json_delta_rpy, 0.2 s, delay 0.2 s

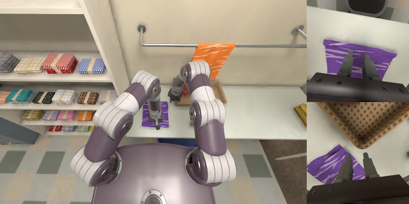R 521 -154 83, -1 0 -100, -50 -86 0, 29. L 370 -19 44, 1 -4 -100, 4 100 -4, 27. Base. Head 0 57. Camera 13 -1 880, 54 0 -84, 0 -100 0

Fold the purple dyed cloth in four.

{"left": {"position": {"x": -2.7, "y": 0.5, "z": -9.4}, "rotation": {"roll": 0.9, "pitch": 0.1, "yaw": 0.6}, "grip": 0.32}}
